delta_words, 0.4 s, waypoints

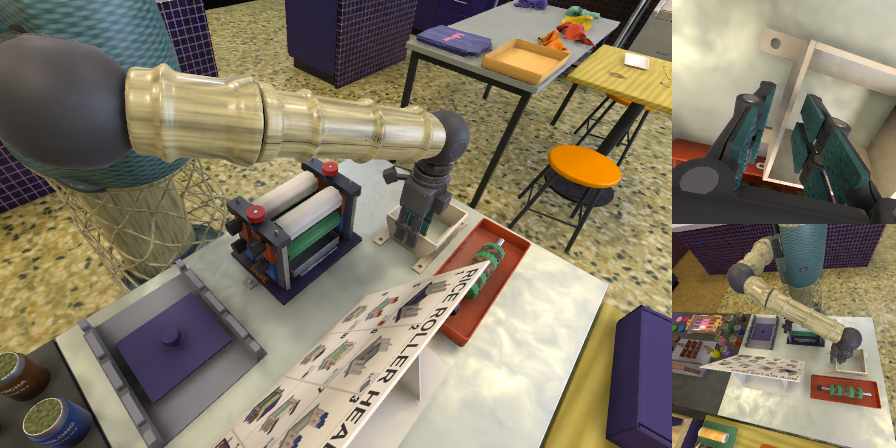R 189 523 475, 0 100 0, 68 0 73, 28. Base. Camera 1432, 4 73 68, 100 -5 0

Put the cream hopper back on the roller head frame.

R down 4 away 1 tipaway 0
